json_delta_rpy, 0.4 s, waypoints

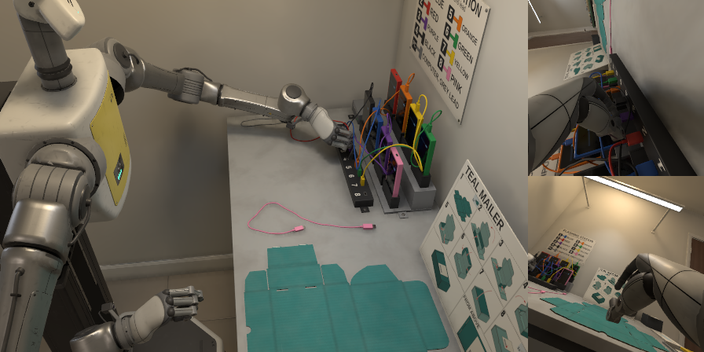R 273 -238 100, 84 31 -44, 46 -2 89, 9, tips 17 33 122, 18 68 124, 7 47 81, -11 44 71. L 735 341 61, 87 4 -50, -6 100 -4, 0, tips 18 -42 121, 20 -57 122, 7 -47 71, -11 -45 63. Base. Camera 398 -912 1025, 4 76 -65, 100 -8 -4

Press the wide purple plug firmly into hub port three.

{"right": {"position": {"x": 3.0, "y": 1.1, "z": -0.3}, "rotation": {"roll": 0.0, "pitch": 0.2, "yaw": 0.0}, "thumb": {"thumb_x": 0.2, "thumb_y": 0.1, "thumb_z": 0.0}, "index": {"index_x": -0.1, "index_y": -0.1, "index_z": 0.0}, "middle": {"middle_x": -0.1, "middle_y": 0.0, "middle_z": 0.1}, "ring": {"ring_x": -0.2, "ring_y": 0.2, "ring_z": -0.3}}, "left": {"position": {"x": -1.5, "y": -0.8, "z": -0.4}, "rotation": {"roll": 0.1, "pitch": 0.6, "yaw": -0.1}, "thumb": {"thumb_x": -0.1, "thumb_y": 2.4, "thumb_z": 0.1}, "index": {"index_x": 0.0, "index_y": -2.1, "index_z": 0.1}, "middle": {"middle_x": 0.0, "middle_y": 0.7, "middle_z": 2.5}, "ring": {"ring_x": 0.0, "ring_y": 1.0, "ring_z": 2.5}}}
